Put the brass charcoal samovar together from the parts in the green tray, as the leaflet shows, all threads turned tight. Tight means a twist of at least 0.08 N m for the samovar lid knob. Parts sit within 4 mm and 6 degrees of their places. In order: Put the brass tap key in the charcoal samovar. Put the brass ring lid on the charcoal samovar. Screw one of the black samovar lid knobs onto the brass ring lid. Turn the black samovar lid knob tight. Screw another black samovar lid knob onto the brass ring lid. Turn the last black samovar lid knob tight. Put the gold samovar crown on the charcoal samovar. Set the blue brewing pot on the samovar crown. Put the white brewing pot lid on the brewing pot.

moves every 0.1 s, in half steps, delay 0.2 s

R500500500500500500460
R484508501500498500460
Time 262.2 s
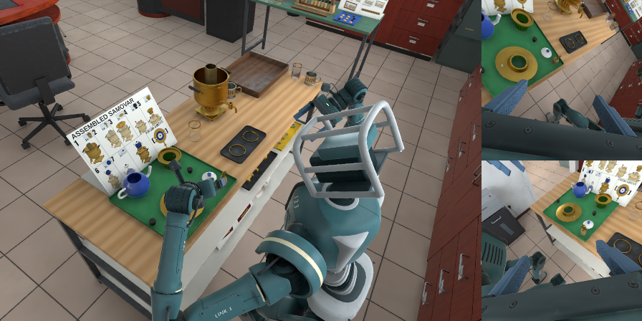C546 R568668463427564477466496594110e637697501 L486676400518566573593464510110e473690303

R461520501498498501460
R433532502498496501460
R412542503498494504460
R404548501498492504460
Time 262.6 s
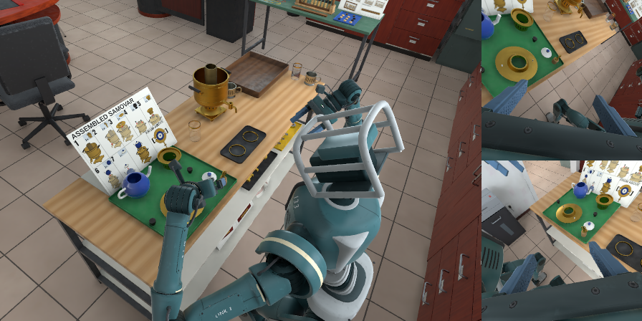C546 R562670464427564475465497594083e637698501 L486676399518566573593464510110e473690303

R400550499498490504464e458512512
R400550494496490505500
R399550490496492505500
R400552487496492505500
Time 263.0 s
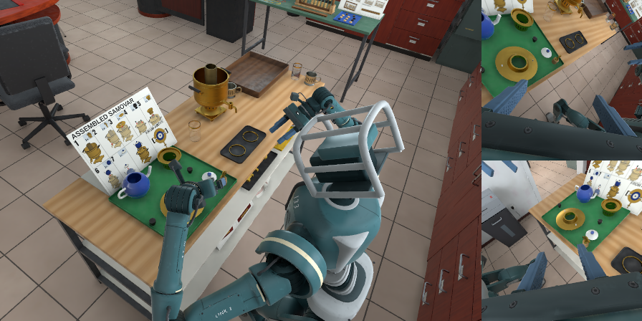C546 R542681464428562469459498591047e632698503 L486676399518566573593464510110e473690303

R402554483497490507500
R405556480497490507500
R409558475498492504500
R412562468498492504500
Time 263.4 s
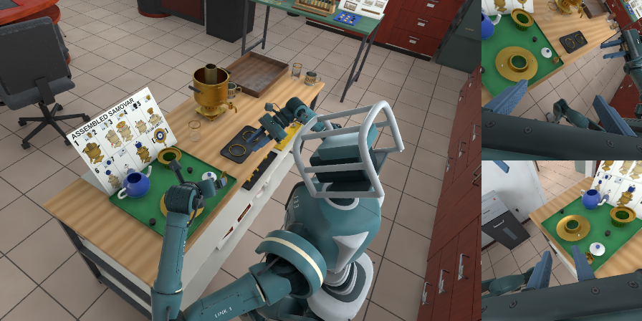C546 R521692461428558462453499588034e615708504 L486676400518566573593464510110e473690303

R417568465496492505500
R426574464496492505500
R433580464496492505500
R447574472498494504500
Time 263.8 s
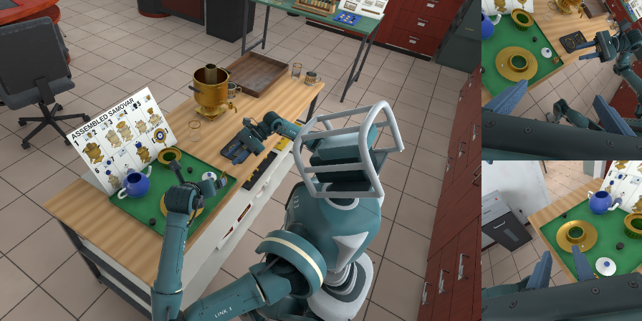C546 R501708454429555456447500585034e599720497 L486676400518566573593464510110e473690303

R463558483
R479536492499500503500
hold
R498504501500500500500
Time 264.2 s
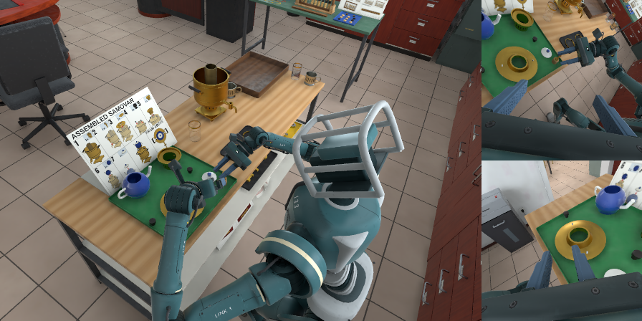C546 R492721450430553453444500583034e595726492 L486676400518566573593464510110e473690303

hold
hold
B500499501
B500496503
B500492505
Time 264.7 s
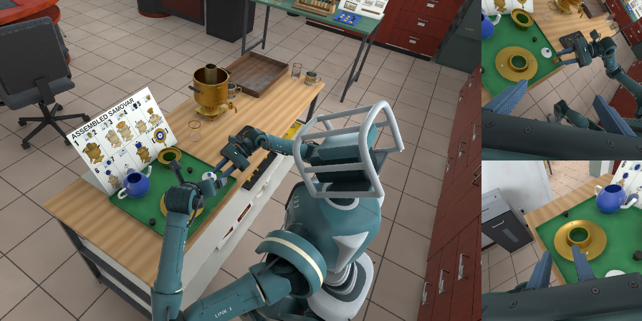C546 R492721450430553453444500583034e595726492 L486676399518566573593464510110e473690303

B500488508
B500485511
B500481514
B500477516
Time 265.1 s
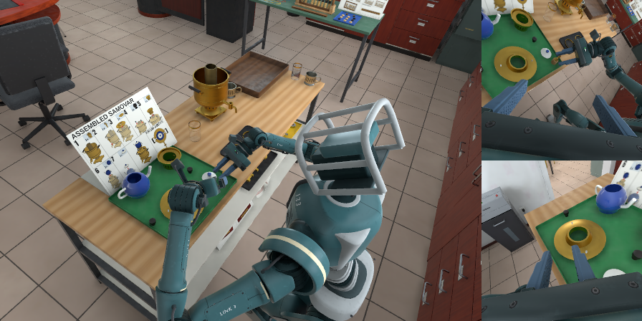C546 R493721451431553451442500582034e595726496 L488676401516566574592464512110e478690304

B500474518
B500472520
B500469522
B500467524
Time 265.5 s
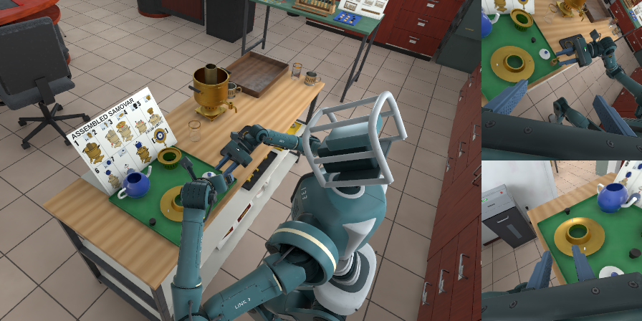C546 R495721455433553448438500579034e595726505 L493676404512566574592464517110e488690307

B500465525
B500463526
B500462527
B501461528
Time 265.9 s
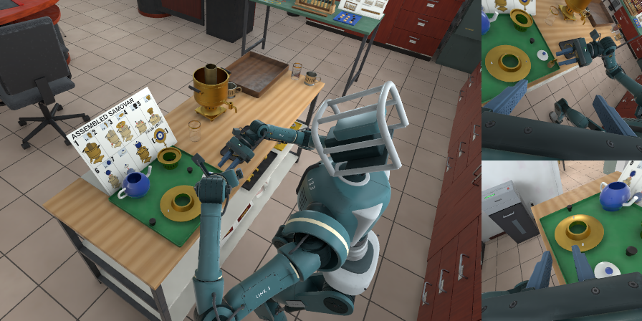C546 R498721460437553443433500574034e594726518 L500676410507566575590464524110e502690313

B501461528
B501461528
B500461528
B500462527
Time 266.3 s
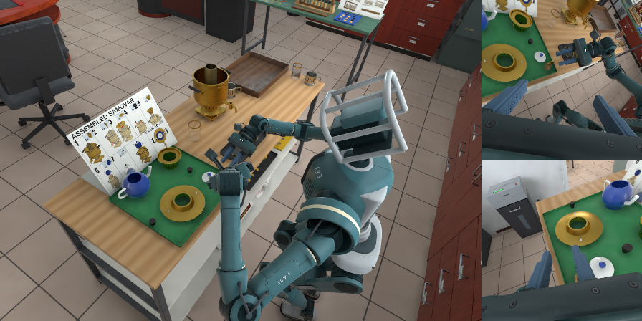C546 R501721466442553439427500569034e592726528 L506676415501566575588464530110e513690318

B500463526
B500465525
B500466524
B500469523
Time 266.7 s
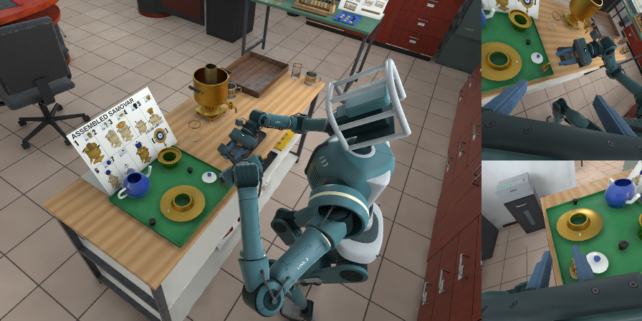C546 R503721472447553434422500563034e589726542 L512676422495566575585464537110e528690325

B500471521
B500475518
B500478516
B500481514
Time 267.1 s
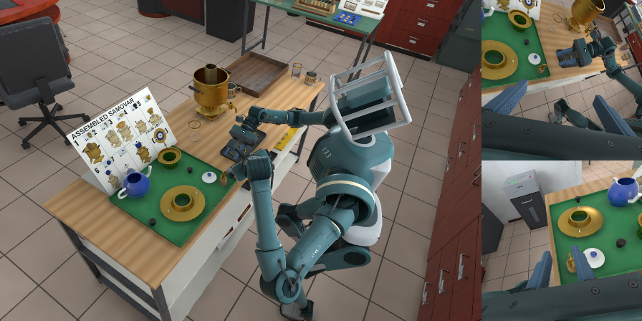C546 R505721477451553431418500557034e586726553 L517676428490566575583464543110e539690333

B500484511
B500488508
B500492505
B500496503
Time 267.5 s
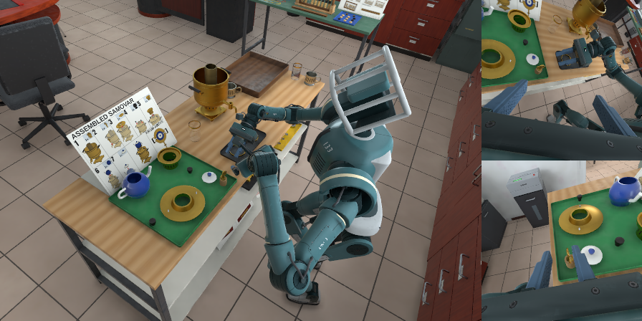C546 R506721480454553429416500554034e584726559 L520676432487566574581464546110e546690338

hold
hold
hold
hold
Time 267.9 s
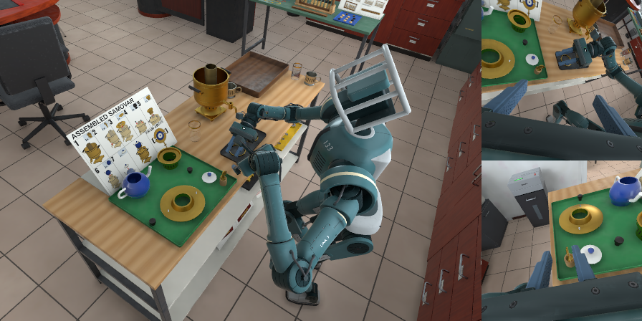C546 R506721481455553429416500554034e583726561 L520676432487566574581464546110e548690339

R494520494
R490544488
R487562482500498500500
R484564482
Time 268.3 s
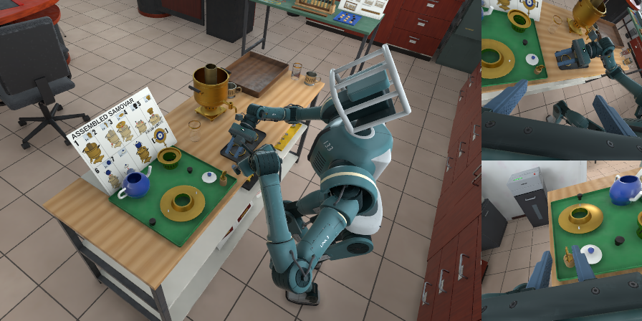C546 R505724480455553429416500554034e583727561 L520676432487566574581464546110e548690339

R484558482
R487546482
R488534481
R487526480
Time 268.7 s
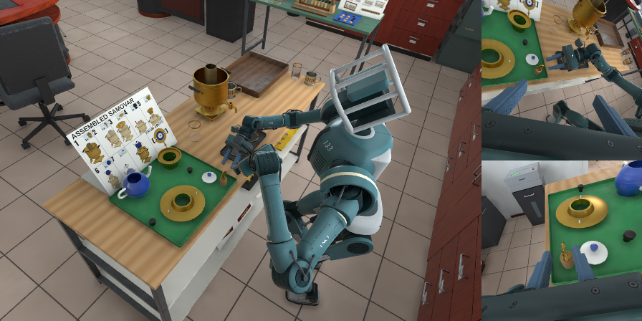C546 R502737476455553428415500553034e584732557 L520676432487566574581464546110e548690339

R487522480
R489518483
R494510490
hold
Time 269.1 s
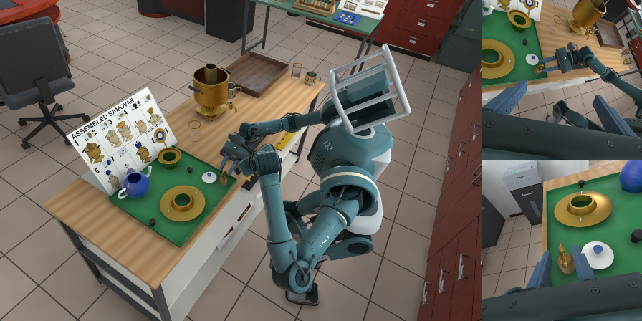C546 R499743472455553428415500553034e583734553 L520676432487566574581464546110e548690339

hold
R500500500500498500466
hold
R500500500500500500500
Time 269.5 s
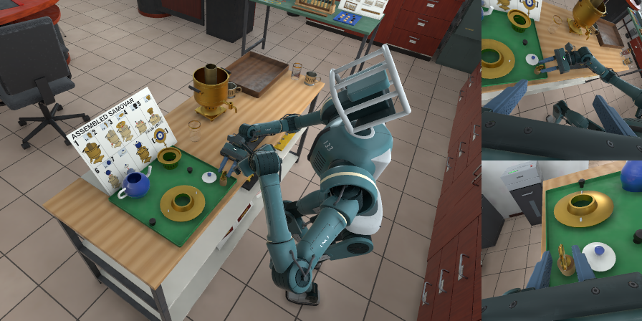C546 R498743471455553428415500553032e582735552 L520676432487566574581464546110e548690339

hold
hold
hold
hold
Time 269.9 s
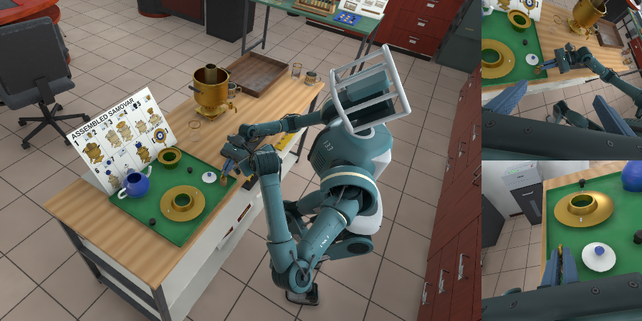C546 R498743471455553428415500553006e582735552 L520676432487566574581464546110e548690339

hold
R500474500
R501444502
R501420513
R504412528
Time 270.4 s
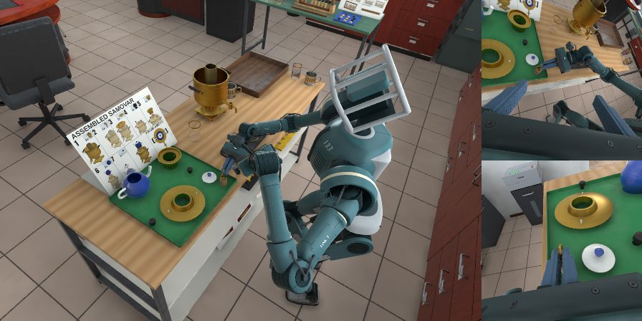C546 R498738471455553428415500553005e580733552 L520676432487566574581464546110e548690339

R509422556500502500500
R515438580500504500500
R517452595
R518458600500502500500
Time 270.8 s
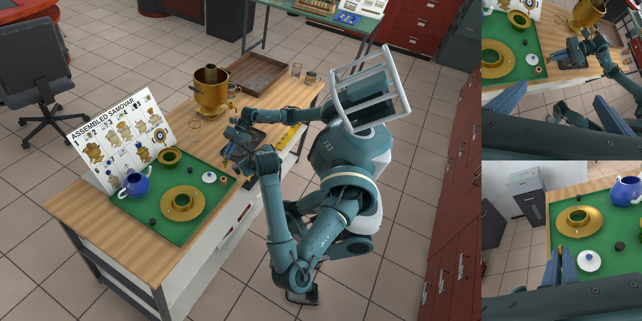C546 R500722482454553429416500554005e581726560 L520676432487566574581464546110e548690339

R518466600500504500500
R519470602500504500500e550480542
R517474603500504500500
R518478604
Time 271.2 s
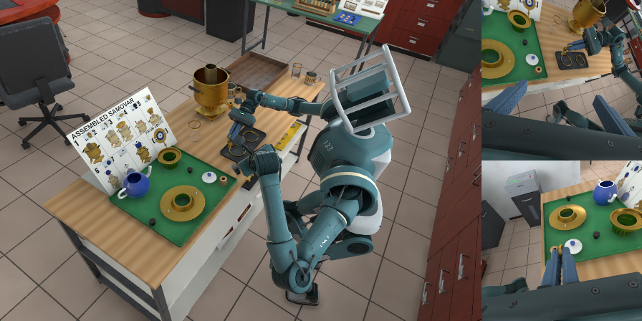C546 R504714501453553430417500556005e588721569 L520676432487566574581464546110e548690339

R517480605500504500500
R517482605
R515484606500504500500
R514488605
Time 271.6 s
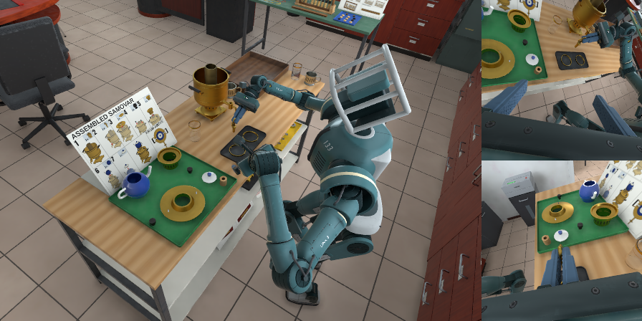C546 R508709524451553431419500558005e598716576 L520676432487566574581464546110e548690339

R512490606500504500500
R510492607499504498500
R509494608
R506496607500504500500
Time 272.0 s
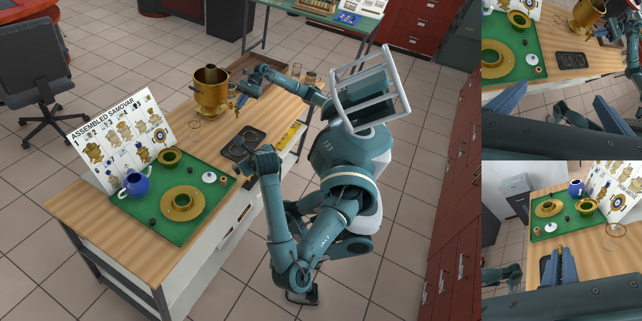C546 R512707546449553432420500560005e606711581 L520676432487566574581464546110e548690339

R500500606
R494504600502504499500
R491508579
R489510554
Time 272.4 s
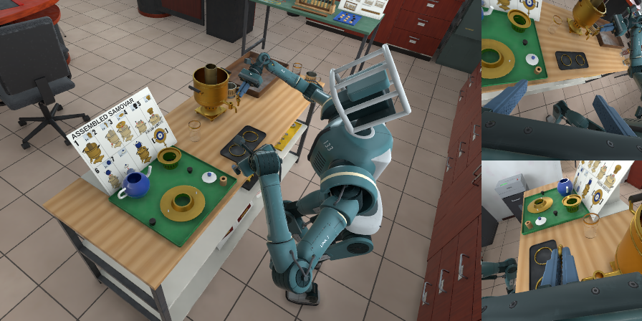C546 R513706572447553433422500562005e606706583 L520676432487566574581464546110e548690339

R493506526
R495502508
hold
hold
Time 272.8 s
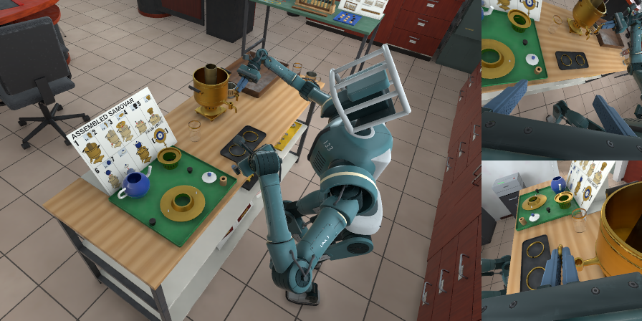C546 R511707579447553434422500562005e602705582 L520676432487566574581464546110e548690339

R479502501500502500500
R460506504501504502500
R462510503
R476512503
R489514502
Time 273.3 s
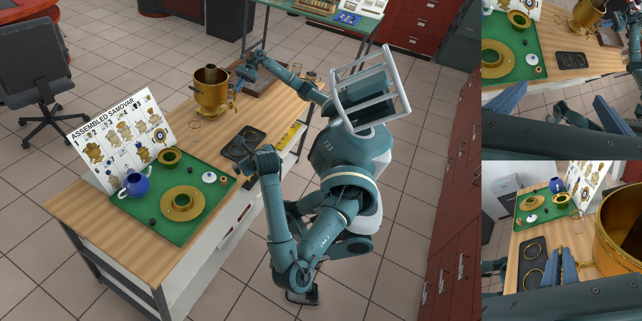C546 R507708580446553434423500563005e598705581 L520676432487566574581464546110e548690339

R496518500
R500522500
R500526500
R500528500
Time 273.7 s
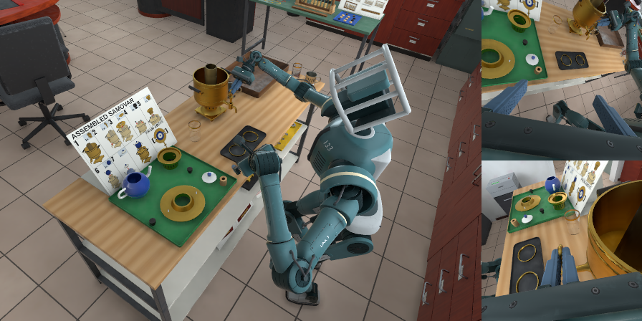C546 R504712580446553435423500564005e596706580 L520676432487566574581464546110e548690339

R500528500
R500524500
R500518500
hold
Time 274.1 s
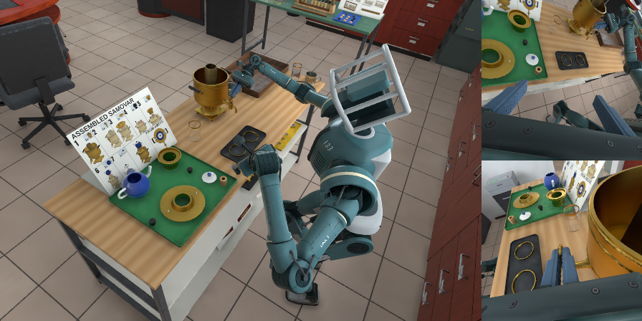C546 R504718580446553435423499564005e596708579 L520676432487566574581464546110e548690339

hold
hold
R500502500500500500519
hold
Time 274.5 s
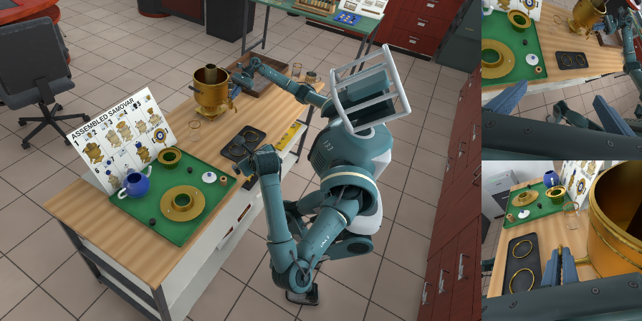C546 R504719580446553435423499564005e597708579 L520676432487566574581464546110e548690339

hold
hold
hold
hold
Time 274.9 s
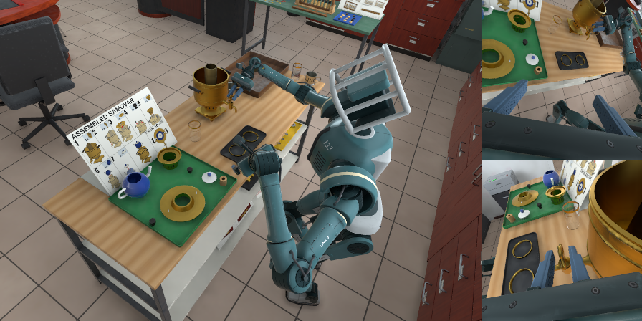C546 R504719580446553435423499564024e597708579 L520676432487566574581464546110e548690339

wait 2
R510480512
R520462525500500500497
R527446532
R523440526504498500500
R505440492518492498500
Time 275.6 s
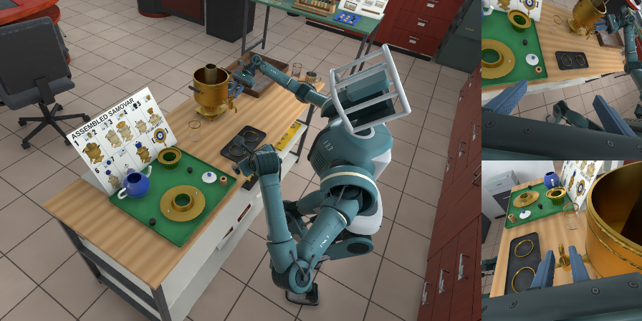C546 R506716583446553435423499564023e597706580 L520676432487566574581464546110e548690339

R483446454529488498500
R467460429534484498500
R463476422533484496500
R459494420533482496500e445494476
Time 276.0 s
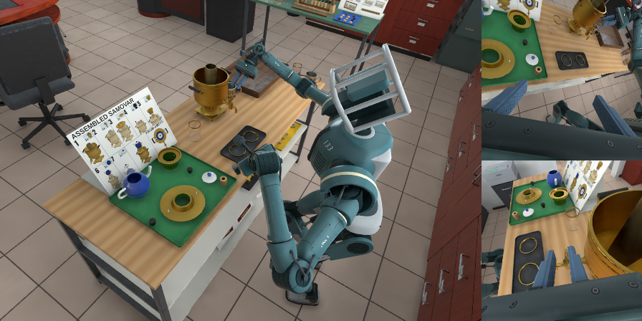C546 R506702579450563440419491558021e593699581 L520676432487566574581464546110e548690339

R457508421533482496500
R457522421532480494500
R461530423532480494500
R462538425531480493500
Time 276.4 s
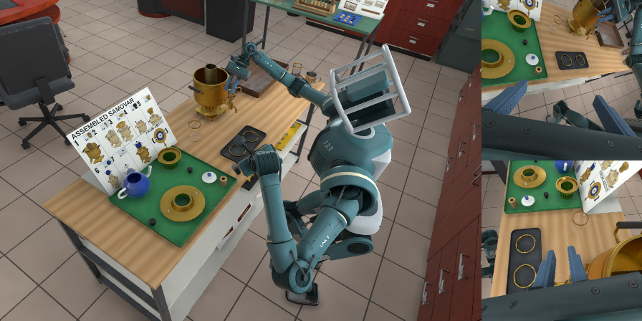C546 R498701564459576450413483546021e584698577 L520676432487566574581464546110e548690339

R463544426531478493500
R465550430530478491500
R469554432527478490500
R470556434527478490500
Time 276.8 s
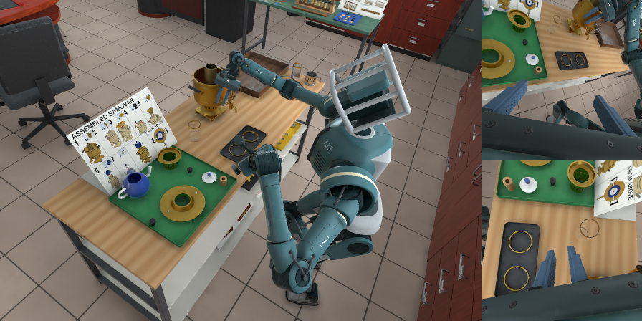C546 R490709548470588464406479527021e572696569 L520676432487566574581464546110e548690339

R471560435527476490500
R471562435526476489500
R473564439525476487500
R474566440524476485500
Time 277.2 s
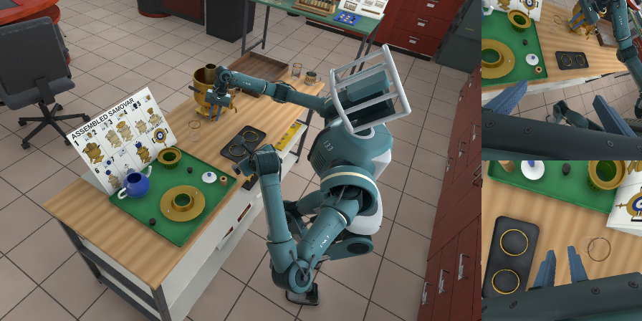C546 R483722534482596479402484507021e561696559 L520676432487566574581464546110e548690339

R478562446524476485500
R482550457519482488500
R488536470512488493500
R493518485507494496500
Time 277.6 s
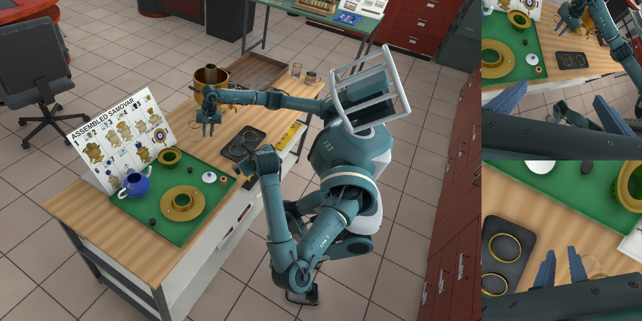C546 R477737520497600496401497485021e550694539 L520676432487566574581464546110e548690339

hold
hold
hold
B500500501
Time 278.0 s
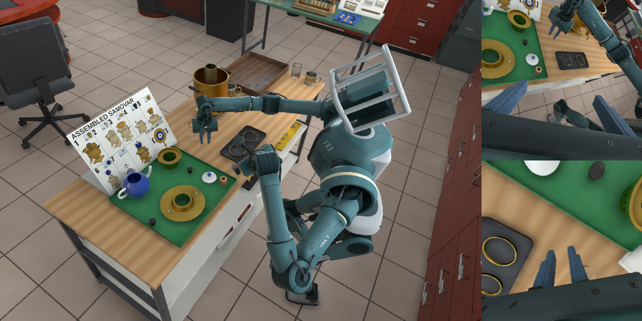C546 R476740517500600501402501481021e548694535 L520676432487566574581464546110e548690339

B502500507
B505500520
B509500535
B512500548
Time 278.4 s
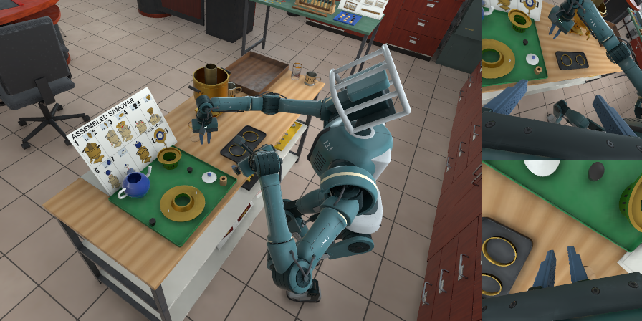C546 R475740516500600500402500481021e547694534 L520676432486566574581464547110e548690339

B514500559
B516500567
R502500499 B518500573
B518500575
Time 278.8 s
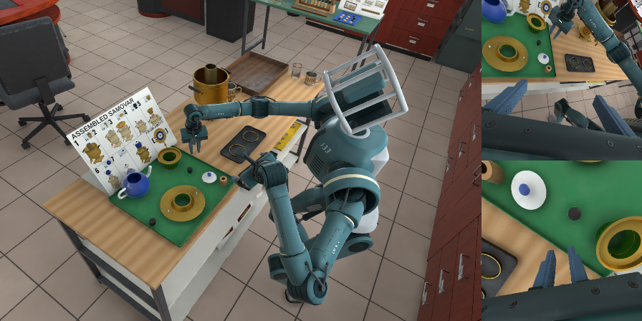C546 R462740494500600500406500466021e527694521 L519676417475566571572464559110e564690328

B518500575
B517500571
B515500564
B513500554
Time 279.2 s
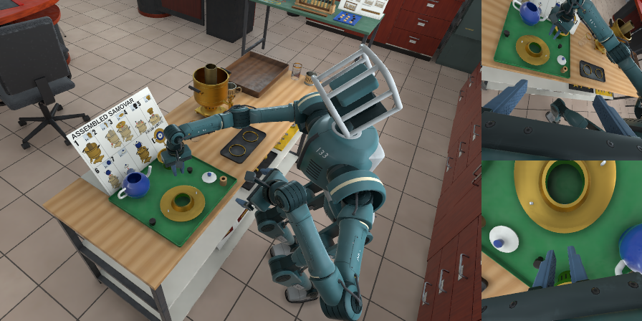C546 R449740459500600500416500446021e507694500 L522676397460566564557464573110e585690320

B510500542
B507500528
B503500514
hold
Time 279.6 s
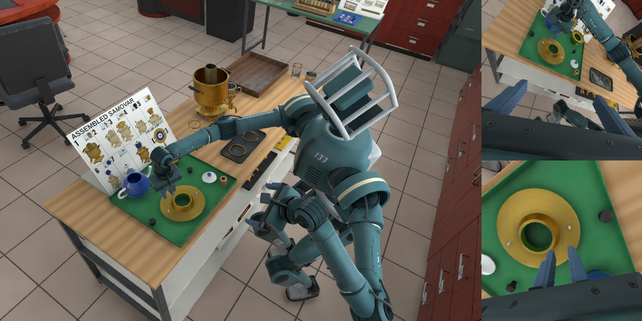C546 R445740436500600501424501435021e498694487 L526676385451566558547464581110e596690318

hold
hold
hold
R501526494
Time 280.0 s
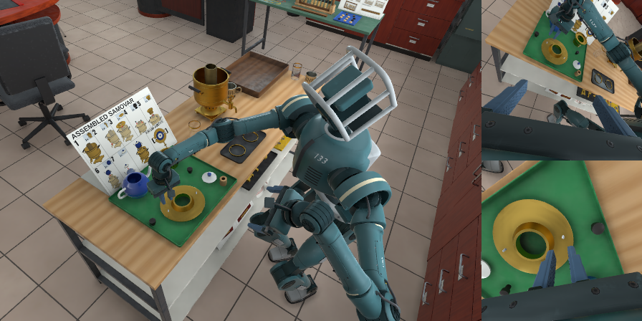C546 R445740432500600500426500433021e497694485 L527676383450566556545464582110e599690317

R501552490
R501560490
R502552492
R500542496498500501500
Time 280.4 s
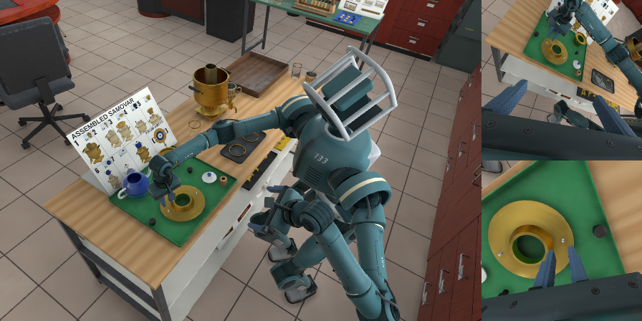C546 R445746431500600500426500433021e497696484 L527676383450566556545464582110e599690317

R499536498
R500520500
hold
R500500500
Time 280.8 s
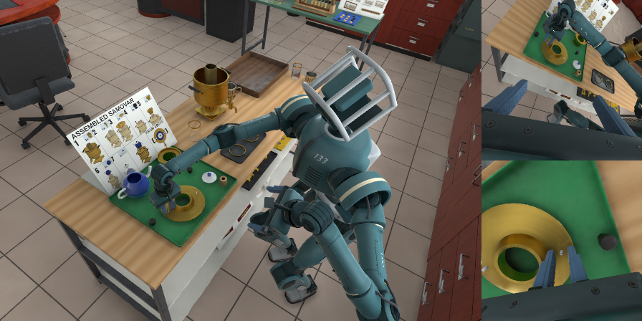C546 R445756430500600500426500433021e499700482 L527676383450566556545464582110e599690317

R500500500500500500479
hold
R500500500
hold
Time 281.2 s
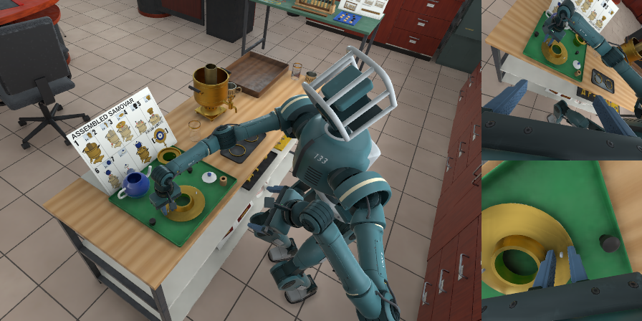C546 R445756430500600500426500433019e499700482 L527676383450566556545464582110e599690317

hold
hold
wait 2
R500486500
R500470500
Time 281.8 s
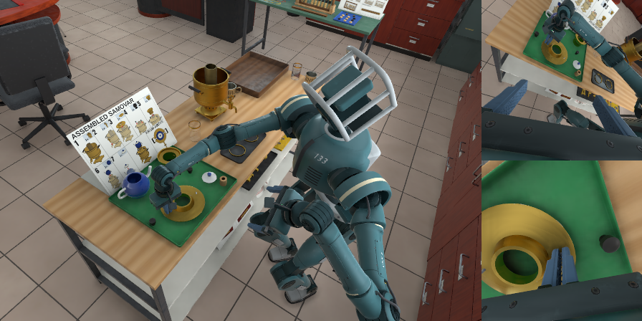C546 R445756430500600500426500433004e499700482 L527676383450566556545464582110e599690317

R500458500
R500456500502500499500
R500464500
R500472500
